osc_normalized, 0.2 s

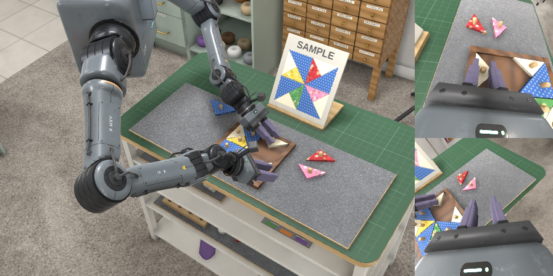R 441 -270 154, 74 30 -60, 37 -93 0, 30. L 457 -15 46, 66 -48 -57, -59 -81 0, 24. Base. Camera 420 -1189 1217, -12 70 -70, 99 7 -9

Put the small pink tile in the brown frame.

[0.000, 0.000, 0.000, 0.000, 0.000, 0.000, 0.35, 0.000, 0.000, 0.055, 0.000, 0.000, 0.000, 0.36, 0.000, 0.000, 0.000]
